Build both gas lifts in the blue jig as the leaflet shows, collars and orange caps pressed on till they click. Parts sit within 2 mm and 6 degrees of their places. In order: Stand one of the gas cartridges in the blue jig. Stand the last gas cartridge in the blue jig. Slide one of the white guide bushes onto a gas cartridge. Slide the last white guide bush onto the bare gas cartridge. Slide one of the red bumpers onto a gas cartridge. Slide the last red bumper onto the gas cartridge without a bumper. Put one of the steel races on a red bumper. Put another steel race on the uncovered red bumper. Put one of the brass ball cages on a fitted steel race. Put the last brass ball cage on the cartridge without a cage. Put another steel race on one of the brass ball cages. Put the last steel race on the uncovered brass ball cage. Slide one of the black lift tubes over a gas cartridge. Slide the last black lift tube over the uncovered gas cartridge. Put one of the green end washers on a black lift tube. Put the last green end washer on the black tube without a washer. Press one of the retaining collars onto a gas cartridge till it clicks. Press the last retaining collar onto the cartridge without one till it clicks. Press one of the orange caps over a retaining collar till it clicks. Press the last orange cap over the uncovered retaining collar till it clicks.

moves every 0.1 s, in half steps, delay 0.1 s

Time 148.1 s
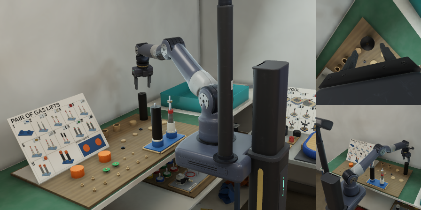C518 R471643759492598519592500539067e514573673

hold
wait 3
R502496496
hold
hold
hold
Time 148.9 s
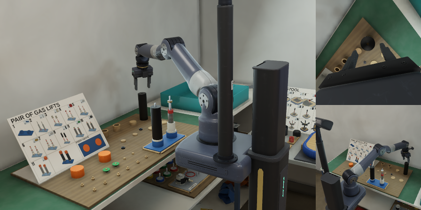C518 R471643759492598519592500539067e514572673

R500518503
R497540508
R495556510
R495558510
R497550508
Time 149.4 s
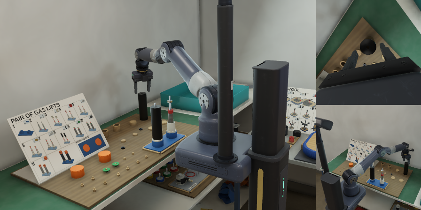C518 R470652761492598519592500539067e512579676

R498538507
R500526506
R500518503500500500460
R500508500500500500460
R502500499500500500460
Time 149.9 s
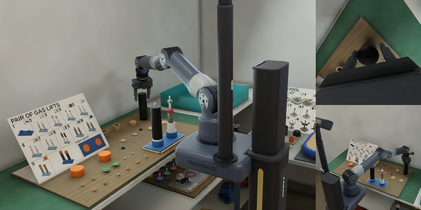C518 R469661763492598519592500539059e511585678

R502498499500500500460
R502498499500500500490
R500498497500500500490
R500494497500500500490
R500476497
R502452499
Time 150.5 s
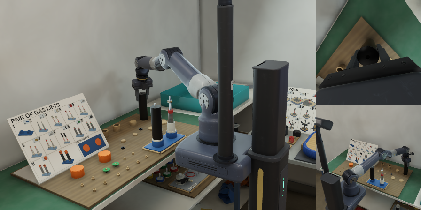C518 R469661763492598519592500539050e511584677

R503442497
R506444492
R513446473
R525440449
R536430423
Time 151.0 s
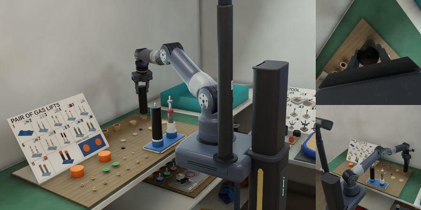C518 R471647759492598519592500539050e514570672

R544422408
R549420398
R549422395
R549424395
R551426397
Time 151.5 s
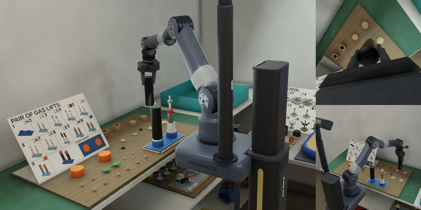C518 R483627734492598519592500539050e526540649

R551426397
R551426394
R549426395
R551428397
R546438407
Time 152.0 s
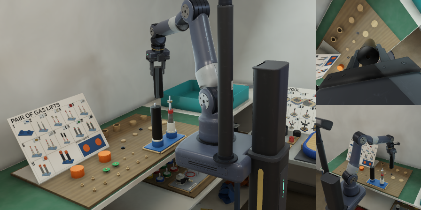C518 R496608706492598519592500539050e541525621

R541448419
R529466442
R518482463
R508492482
hold
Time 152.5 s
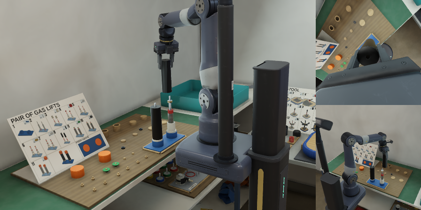C518 R504599690492598519592500539050e549522606

hold
hold
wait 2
R501498502
R501500502
hold
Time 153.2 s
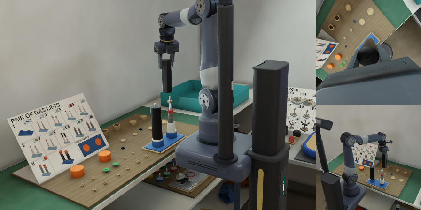C518 R505599690492598519592500539050e548522606

hold
hold
R508500482
R515506466
R515520468
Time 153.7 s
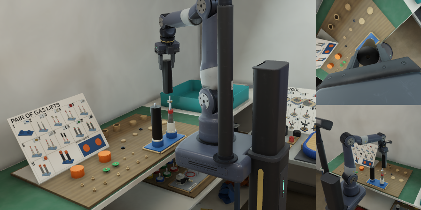C518 R506600686492598519592500539050e550522603

R508540485
R502566496
R500584500
R500590500498500501500
R503588500
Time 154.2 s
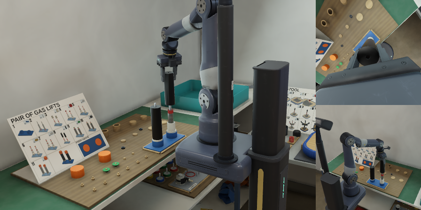C518 R507619684492598519592500539050e548523607

R507582502498500504500
R510572502497500505500
R510554502497500505500
R507536502498500504500
R506520500
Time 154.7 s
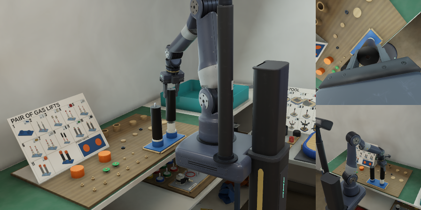C518 R508637685488598517592505539050e543524617

R502510499
R497504497
R493502495
R490502495
R492504497
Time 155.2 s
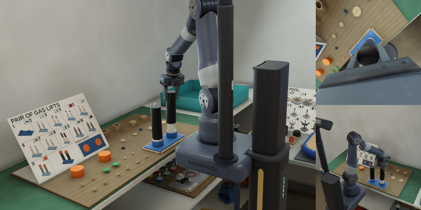C518 R508639685488598517592504539050e543524618

R495502497502500496500
R496506498502500493500
R499514498502500496500
R502520499502500499500
R502518499
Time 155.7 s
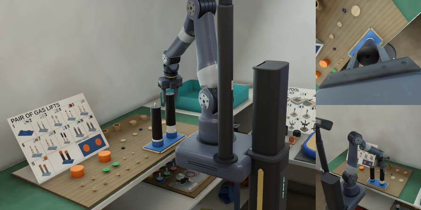C518 R507642684492598519592500539050e540525620

R500514500
R500506500
R502500499
hold
hold
R503508500
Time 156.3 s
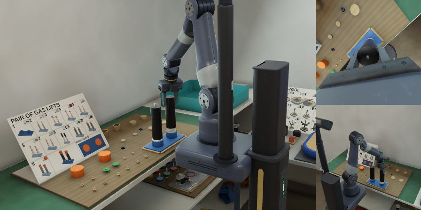C518 R507644684492598519592500539050e540526622

R503516500
R502518499
R502514499500500500514
hold
R502500499
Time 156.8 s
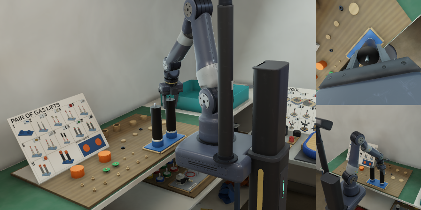C518 R507648684492598519592500539058e538526625

hold
hold
hold
R503474495
R504444489
R500422482500496500500
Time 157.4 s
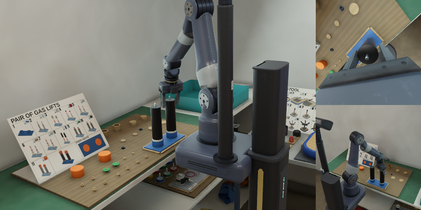C518 R507644683492598519592500539064e539526623

R492416475499492498500
R470414460496482498500
R447422443496474498484
R430438429495470497500
R421456423495470497500
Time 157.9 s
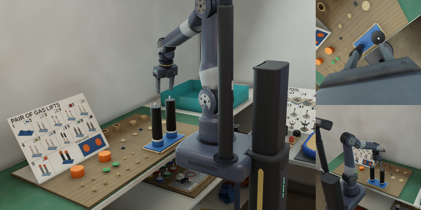C518 R497622670491598515584500555053e549522604

R416470419495468497500
R415478415495468497500
R415488415493470495500
R413494414493470495500
R413502414495470497500
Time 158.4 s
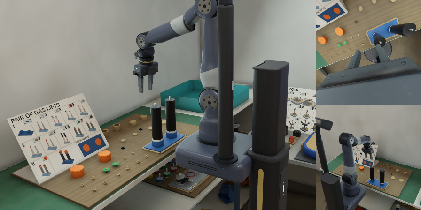C518 R474616648492599508565499576048e546523604

R413508414495470497500
R415520415495470497500
R417534418496470495500
R423552424496472495500
R427568429497472497500
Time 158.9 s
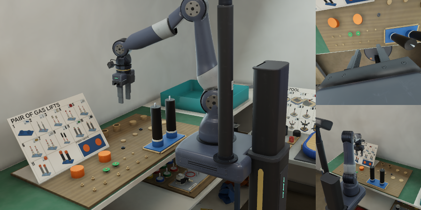C518 R452623625495600503542499591048e529525606

R435584435497474497500
R441596442497478497500
R451606453497480497500
R460616461499482498500
R468622467499484498500
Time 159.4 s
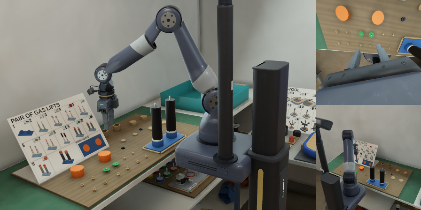C518 R438649610499600501523499597048e504536604

R473622473499486498500
R480614480499488498500
R488596486500492500500
R493570492498494501500
R496546495
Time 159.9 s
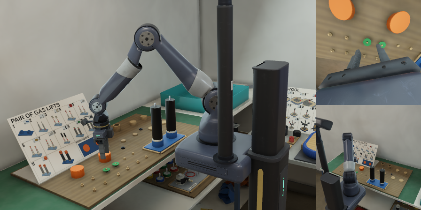C518 R433676605500600500513500599048e485551603

R500522497
R502506499500500500500
R503498500
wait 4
R504498502
hold
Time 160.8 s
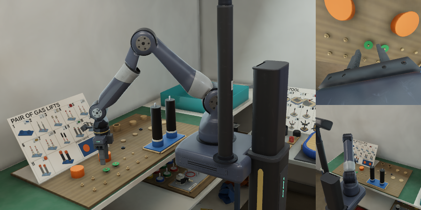C518 R432679605500600500513500599048e484552603

hold
hold
R504516499
R506534498
R504540499
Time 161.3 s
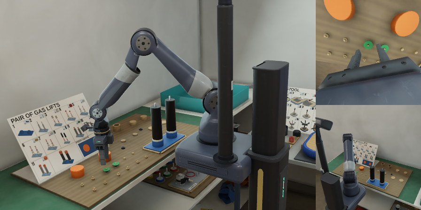C518 R433681605500600500513500599048e482555603

R503534500
R503526500
R503516500500500500460
R502508499500500500460
R500502500501500502460
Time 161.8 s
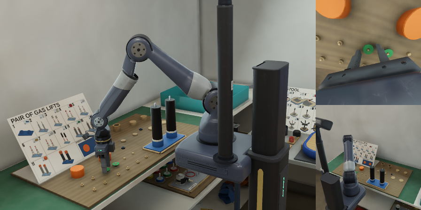C518 R433689605501600500513500599037e478559603

R501498502501500502467
hold
hold
R503496500
R505478503498502501500
R511456509498504501500
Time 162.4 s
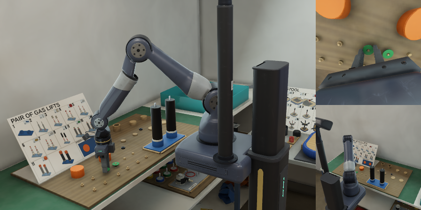C518 R433689605500600500513500599030e479557603

R527440524500512500500
R541430538500520500500
R556424552500524500500
R561424558499524498500
R567422561500526497500
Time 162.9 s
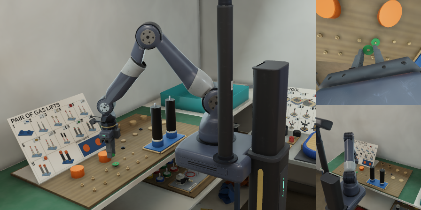C518 R442671614499600500528500596030e495542608

R570424564502524499500
R570428564500524500500
R569426567500524500500
R569428567502524499500
R570430564502522499500
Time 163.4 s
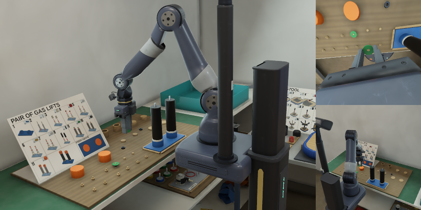C518 R460651631499600500549501587030e518529613

R570430564500524497500
R568430565500524497500
R568432565502526499500
R568434565500526500500
R563444559500524500500
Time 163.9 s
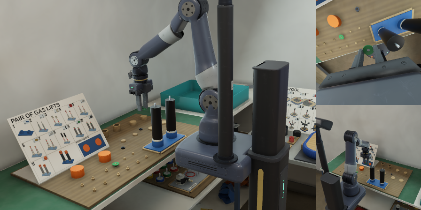C518 R479632648500600500568500574030e538524610

R552454550502522499500
R537468536502518499500
R524482524502512499500
R512492514500508500500
hold
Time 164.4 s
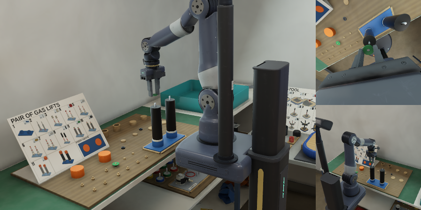C518 R489623659500600500579500562030e543523608

hold
hold
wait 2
R500502500
hold
R500500500
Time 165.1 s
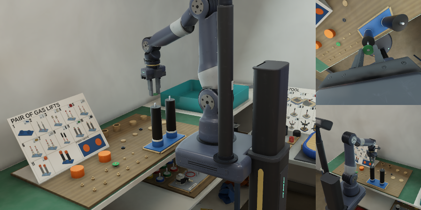C518 R489624659500600500579500561030e543523608

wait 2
R500520500
R500540500
R500544500
R500536500
R500524500
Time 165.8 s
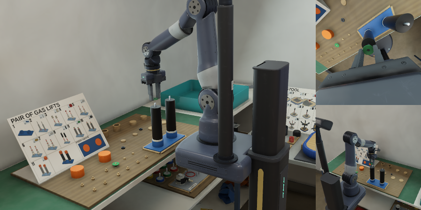C518 R489631659500600500579500561030e539524612

R501516502
R503514500
R503514500
R503516500
R504518499500500500516
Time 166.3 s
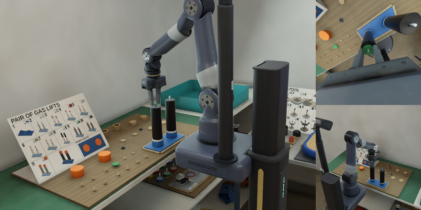C518 R489636659500600500579500561030e537524614

hold
hold
hold
R500500500
hold
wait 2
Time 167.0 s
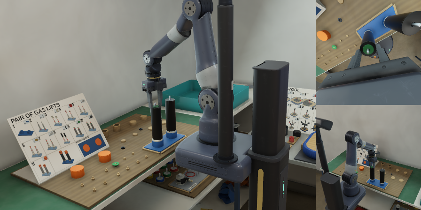C518 R489638659500600500579500561046e537525614

R505474496501502502500
R505448488503504503500
R495446467
R479460446501500502503
R454488429497494497500
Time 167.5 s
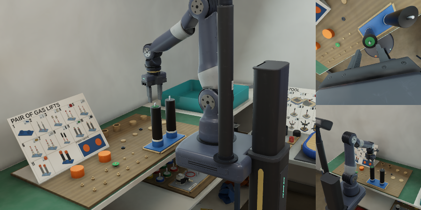C518 R488628652498600502580501560047e544523607

R434518419492488494500
R424546423491482492500
R424564428492478494500
R426576440495474497500
R427584447497474500500
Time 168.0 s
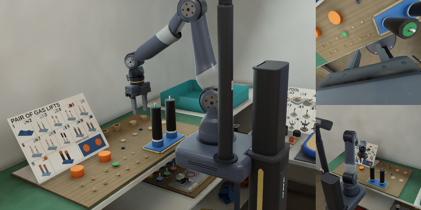C518 R469640632504600496569500573049e526526611

R429590456498474501500
R432594459501474502500
R434596462501472504500
R436596466502472506500
R442588471502476506500
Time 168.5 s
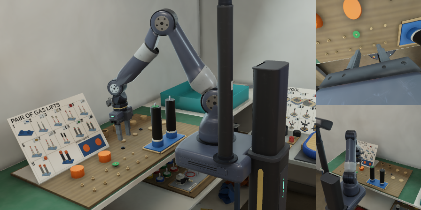C518 R450665621504600499549499587049e499539611

R452576476501480507500
R466558482501484507500
R478538490501490504500
R489516496
R500504500
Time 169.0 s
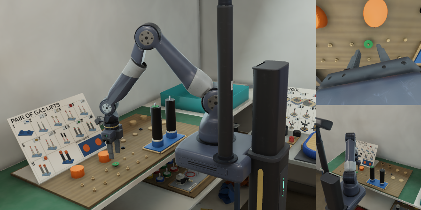C518 R441679616500600500538500593049e487549609

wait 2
R501498502
hold
R503508500
R504528502
R504538502
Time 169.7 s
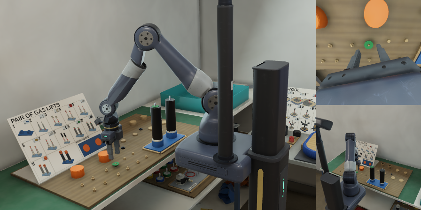C518 R441680616500600500538500592049e486551610

R503536500
R503530500
R503522500
R501512502500498500460
R503504500500498500460
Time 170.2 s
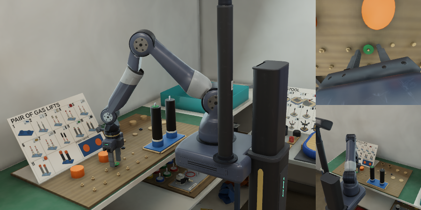C518 R442689617500600500538500593047e481556610

R503500500500500500460
R503498500500500500466
hold
hold
R501486502
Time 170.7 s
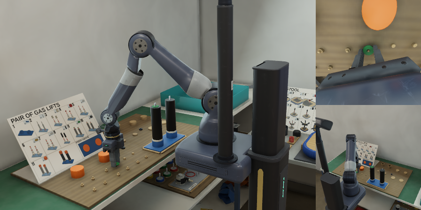C518 R442689617501600500537500593030e481556610

R505466503498502501500
R512440511500504500500
R520416520500506500500
R529400527500508500500
R535392531500510500500
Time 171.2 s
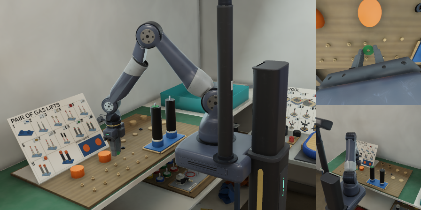C518 R445672620500600500541500591030e493544611

R539386535500512500500
R541386538500512500500
R541392541502512499500
R544396544502514499500
R551398549500516500500
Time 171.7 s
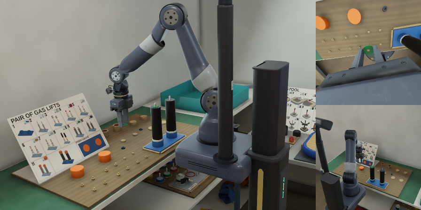C518 R456642631500600500552500586030e518529611

R555404553499518498500
R560416559500522497500
R568430568502524499500
R576450574500526500500
R581476580500530500500
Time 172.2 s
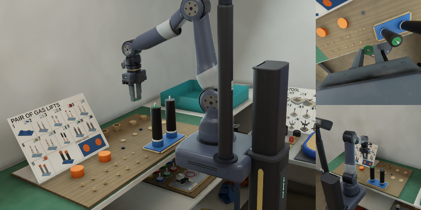C518 R473621648499600499568501573030e537524609

R580496582502530499500
R581502583502530499500
R584506583502530499500
R584508583502528499500
R578510580502526499500
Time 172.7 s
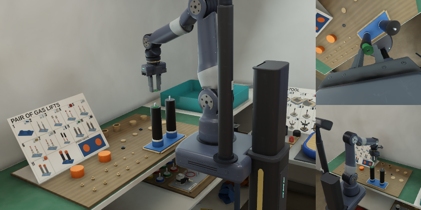C518 R494621669499600500585501552030e542523611

R568510571502522499500
R554510556502516499500
R537508539502512499500
R523506523500508500500
hold
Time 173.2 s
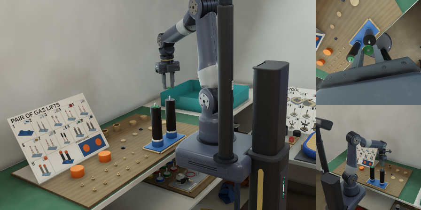C518 R507623683500600500592500539030e543524617

hold
R500500500
hold
R498510501
R497530503
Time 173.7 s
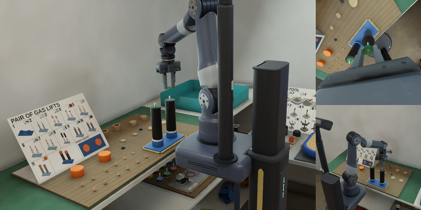C518 R507624683500600500592500539030e542524618

R498542501
R501542502
R500532500
R500522500
R502516499
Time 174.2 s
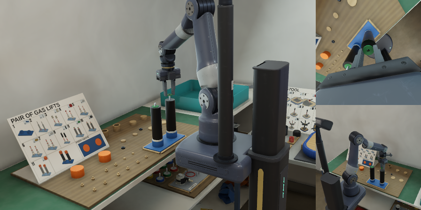C518 R507634683500600500592500539030e540526622

R503514500
R502514499
R502516499
R502514499500500500516
R503508500
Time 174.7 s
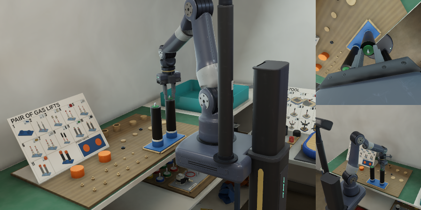C518 R507638683500600500592500539031e538526625

hold
hold
hold
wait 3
R505474496500504500500
R505452493499510498500
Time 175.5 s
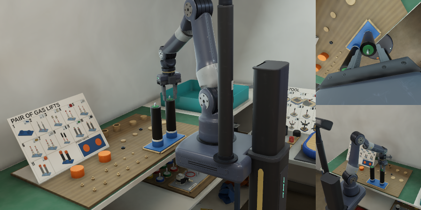C518 R508638683500600500592500538046e538526625

R495448488497512500500
R478458484497510500490
R446474478500498500500
R417492475504486502500
R400510474507474502500
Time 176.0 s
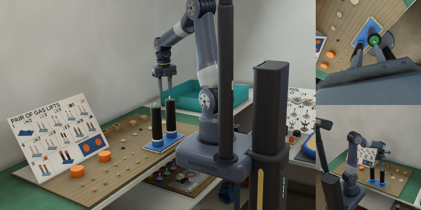C518 R497627678500600500593500536036e539525619

R395524475505468503500
R395540475505468503500
R402556477504470505500
R412572476503472503500
R421584476501474502500
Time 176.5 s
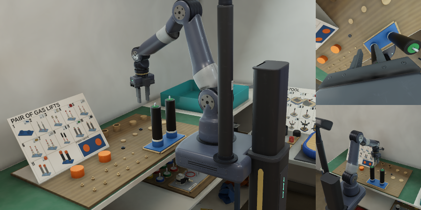C518 R471639671498600504580500560036e523530624

R425592475498476501500
R432596477497478500500
R439602479496480498500
R447602480497482497500
R456594480499484498500
